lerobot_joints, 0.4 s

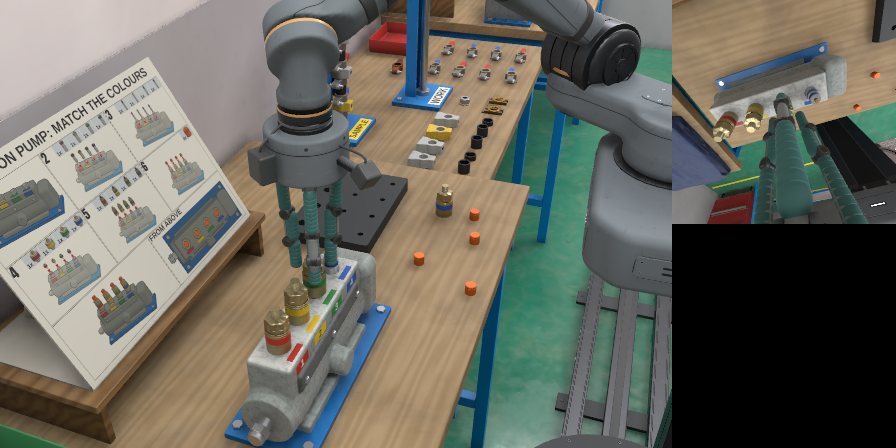R joints 35 -83 43 74 -20 73 5, 484 246 941, 0 1 -100, 39 -92 -1, 37. Torso joints 751. Base. Camera 182 950 1512, 30 -78 -56, -94 -34 -3
{"j1.pos": 34.6, "j2.pos": -83.1, "j3.pos": 43.3, "j4.pos": 74.4, "j5.pos": -20.0, "j6.pos": 73.2, "j7.pos": 4.7, "grip.pos": 29, "t1.pos": 750.9, "forward.pos": 0.0, "left.pos": 0.0, "turn_left.pos": 0.0}

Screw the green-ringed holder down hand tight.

{"j1.pos": 32.2, "j2.pos": -80.7, "j3.pos": 41.8, "j4.pos": 77.2, "j5.pos": -19.7, "j6.pos": 71.6, "j7.pos": -46.2, "grip.pos": 29, "t1.pos": 749.8, "forward.pos": 0.0, "left.pos": 0.0, "turn_left.pos": 0.0}
